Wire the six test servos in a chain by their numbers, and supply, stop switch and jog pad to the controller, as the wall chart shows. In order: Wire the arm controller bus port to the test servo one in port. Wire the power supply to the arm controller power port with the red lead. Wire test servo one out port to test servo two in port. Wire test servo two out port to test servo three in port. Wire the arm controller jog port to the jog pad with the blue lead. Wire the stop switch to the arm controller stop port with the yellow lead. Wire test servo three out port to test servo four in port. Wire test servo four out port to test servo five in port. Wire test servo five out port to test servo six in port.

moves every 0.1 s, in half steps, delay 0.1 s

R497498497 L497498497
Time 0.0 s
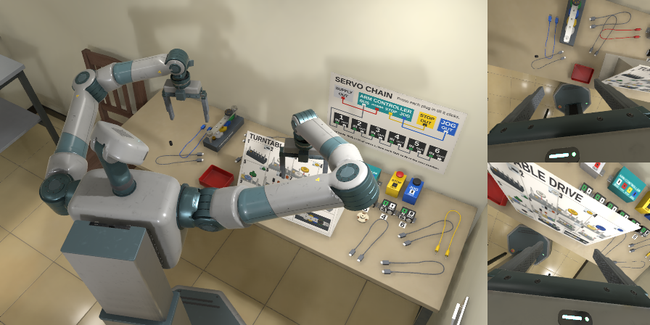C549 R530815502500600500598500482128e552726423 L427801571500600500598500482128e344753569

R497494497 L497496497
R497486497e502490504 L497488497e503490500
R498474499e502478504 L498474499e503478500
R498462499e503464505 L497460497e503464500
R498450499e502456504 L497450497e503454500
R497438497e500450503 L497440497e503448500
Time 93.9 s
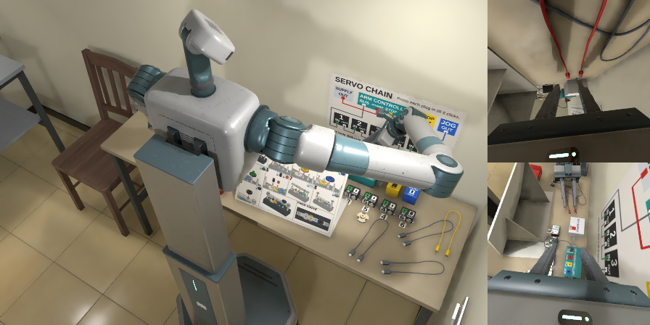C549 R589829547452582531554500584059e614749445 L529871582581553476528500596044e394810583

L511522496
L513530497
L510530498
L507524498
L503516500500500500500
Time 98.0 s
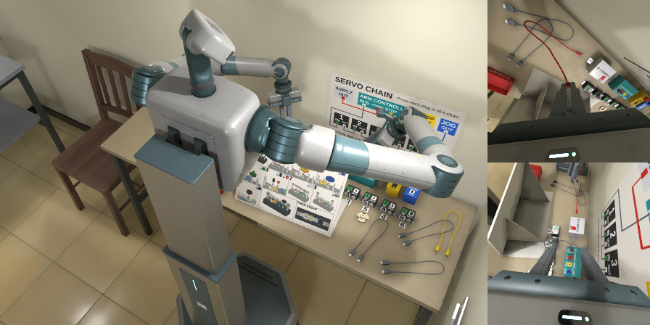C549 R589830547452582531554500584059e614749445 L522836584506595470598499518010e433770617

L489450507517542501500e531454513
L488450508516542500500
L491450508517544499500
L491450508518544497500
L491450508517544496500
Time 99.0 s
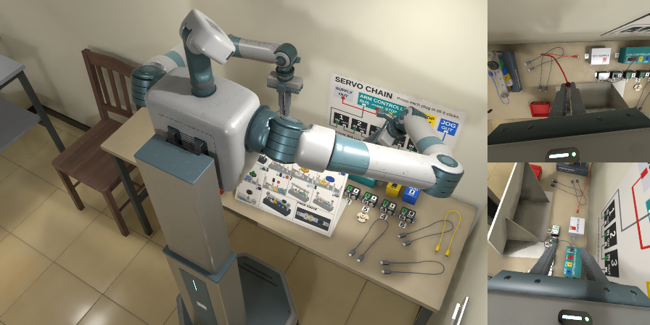C549 R589829547452582531554500584059e614749445 L519815587498600495588499453010e441751623

L495448506512544492500
L493448505512544492500
L495446503511544491500
L495448503509544489500
L496448505509544489500e481460513
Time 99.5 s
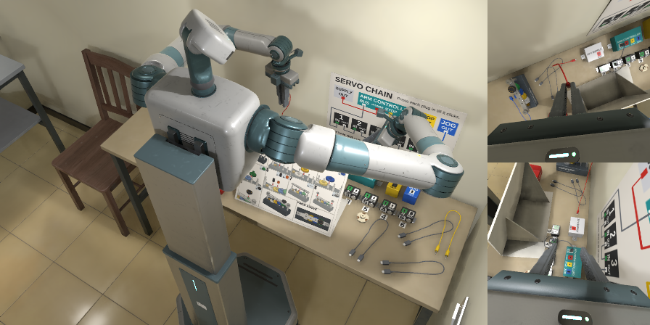C549 R589829547452582531554500584059e614749445 L518803589506600505565500424010e439741626

L496448505507544488500
L497446503507544488500
L497446500505544488500
R492500501 L498446499505544488500
R482502506500500500507 L500448497503544487500
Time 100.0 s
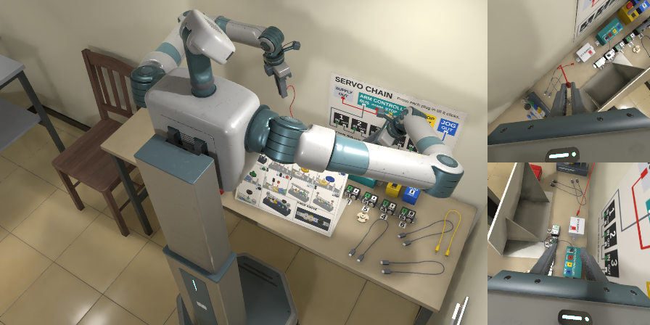C549 R589829547452582531554500584059e614749445 L518793590516599507539500408010e435735628

R464506515 L501446498503544487500
R447512526500500500513e500512531 L501446498503544487500
R423518540 L500446497502544486500
R404524550500500500509 L500446497502544486500
R388528555 L500446494499544486500
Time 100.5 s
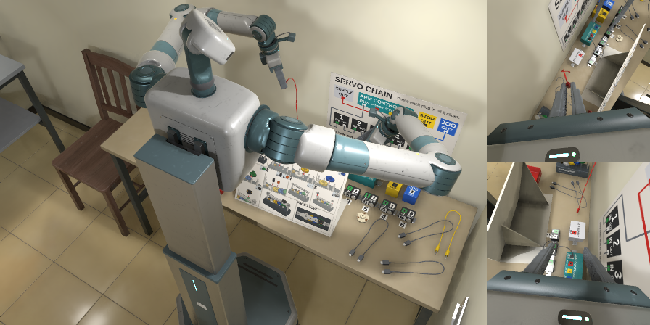C549 R582832552452582531554500584074e614751449 L519781590527596502506500400010e428730630

R382530560502500501510 L500446494497544487500
R381532562e483544582 L501446493497546487500
R381534562500500500508 L500446494497544487500
R387536560 L498446493497544487500
R393540556501500498505 L498450493496542489500
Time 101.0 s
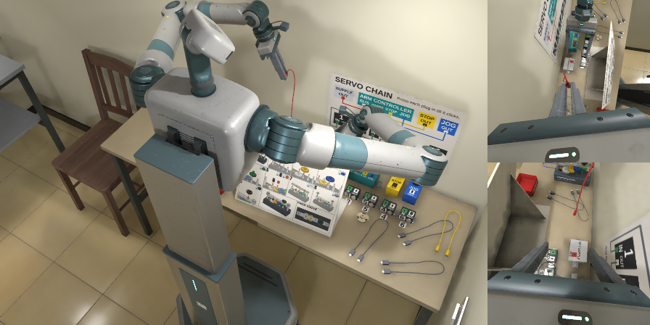C549 R554840566451582531554500584101e610762469 L520768589535593489469500405010e421726631

R409538549 L498456493495536491500
R427534541 L498464493496528492500
R451524527 L498474496497520495500
R469516516 L498482496498512496500
R484506507500502500500
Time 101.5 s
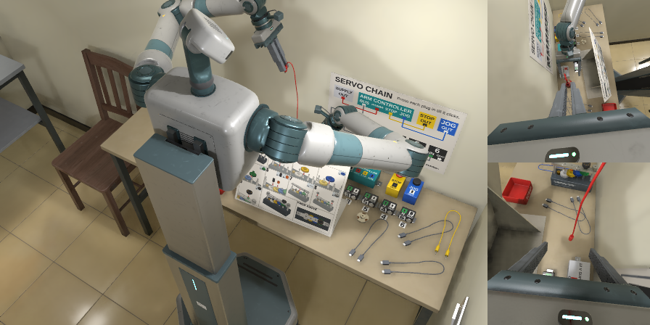C549 R538847576452582531554500584106e605770480 L519761588537590478449500414010e419726631

L498494496500502497500
R497498500
hold
hold
hold
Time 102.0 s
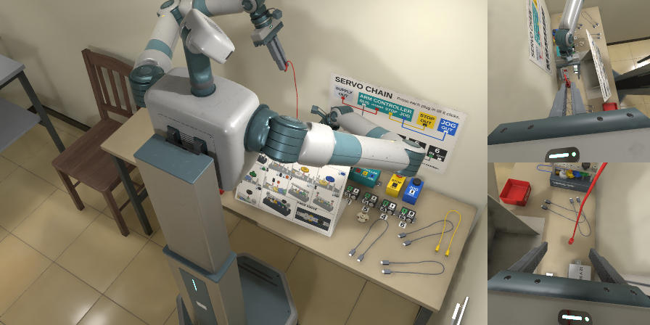C549 R537848577452582531554500584106e604771481 L519760587538590476446500416010e419726631

hold
R500500497
L500500497
hold
R498498499
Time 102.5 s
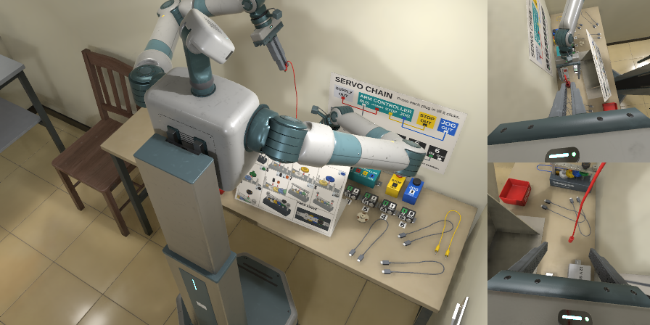C549 R537849577452582531554500584106e604771481 L520760587538590476446500416010e419726631

hold
hold
hold
hold
hold
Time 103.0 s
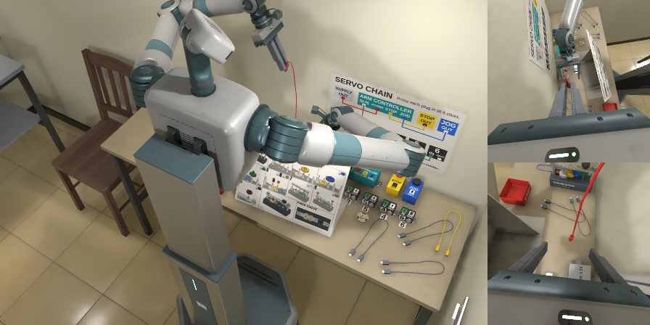C549 R537849577452582531554500584106e604771481 L520760587538590476446500416010e419726631

hold
hold
R498498499
hold
hold
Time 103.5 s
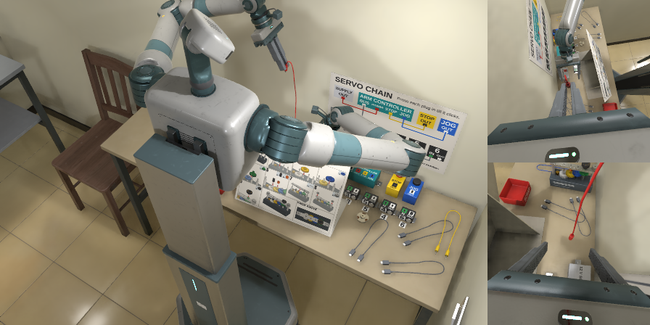C549 R537849577452582531554500584106e604771481 L520760587538590476446500416010e419726631

hold
hold
hold
hold
hold
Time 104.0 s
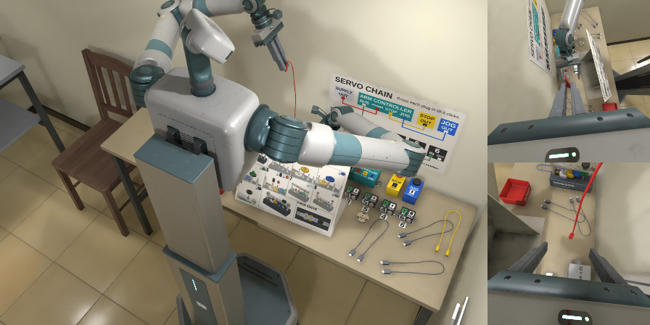C549 R537848577452582531554500584106e604771481 L520760587538590476446500416010e419726631

hold
hold
hold
hold
hold
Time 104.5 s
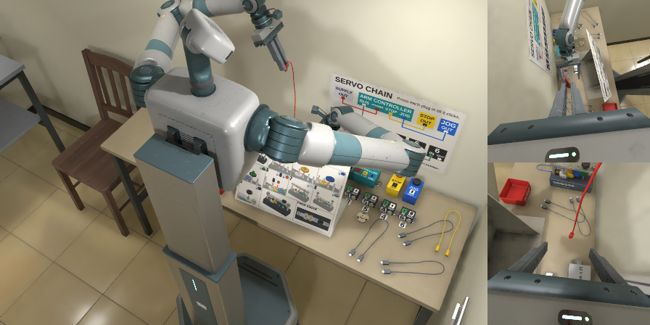C549 R537848577452582531554500584106e604771481 L520760587538590476446500416010e419726631

hold
hold
hold
hold
R491498505500500500481
R480498512500500500460
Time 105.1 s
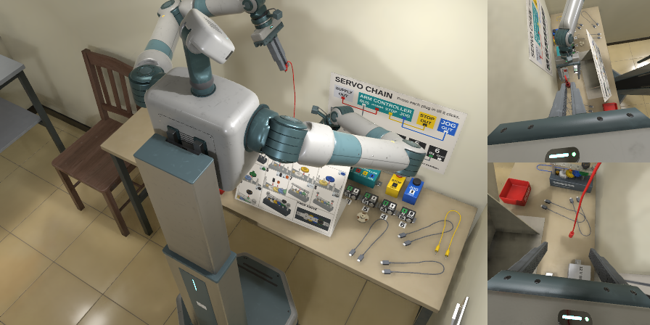C549 R537849577452582531554500584106e604771481 L520760587538590476446500416010e419726631

R466498521500498497460
R456498528500498497460e483506548
R456498528500498497463 L496498499
R462498523498500499470
R474498512
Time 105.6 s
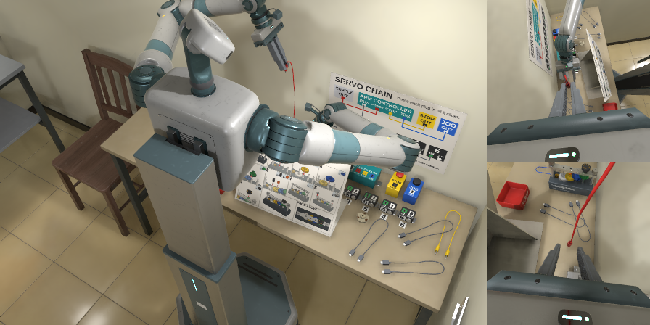C549 R530848582452582531554500584029e601772488 L520760587538590476446500416010e419726631

R485498506
hold
hold
R498498499500500500472
hold
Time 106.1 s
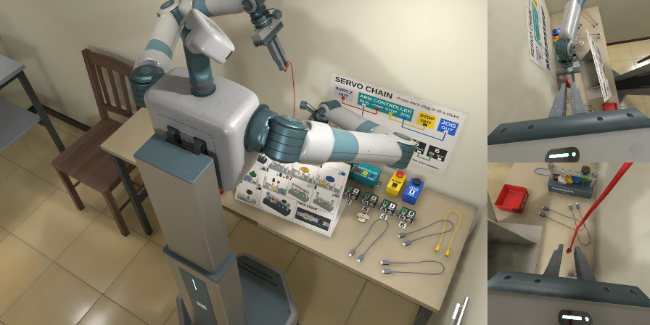C549 R527849584452583530554500584014e600773491 L520760587538590476446500416010e419726631

hold
hold
hold
hold
L504508495
R500498497 L511522493
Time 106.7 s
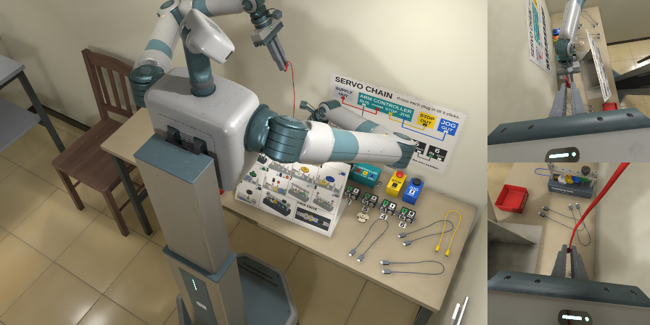C549 R527848584452583530554500584010e600773491 L520760587538590476446500416010e419726631

R511496493 L522544490
R523494488 L530564486498500499500
R545488478501500498500 L541586482498500496500e525554492
R564484467 L549604479
R587480455 L555614478500500494500
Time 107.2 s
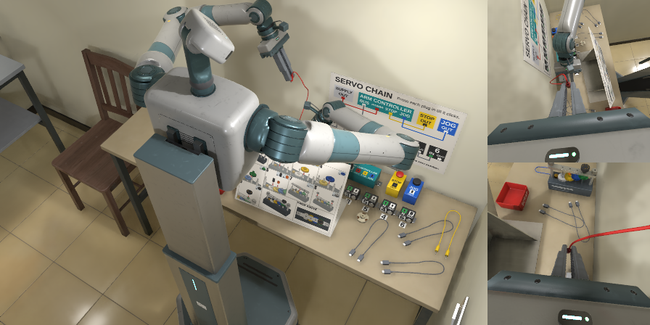C549 R532847581453583530554500584010e602772488 L526773585538589475446500416010e423733631

R605478447 L556618477498500493500
R616478443 L556620477
R620478441501500498500 L556620477497500495500
R621484440500500497500e526460428 L556622477
R621488440e522462433 L558622478500500494500
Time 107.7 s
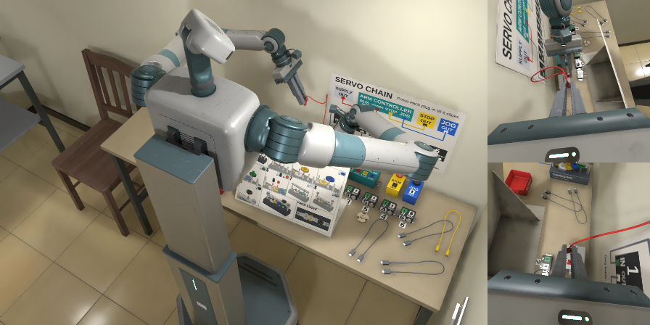C549 R556843570453583531554499584010e609764472 L539799580541587473446500416010e431750626

R620492441e517466439 L558622478500500494500
R618498443 L556620479498498493500
R607512446500500497500 L555620478498498493500
R591528454 L552620478
R568544466 L547622482500500494500e538564451
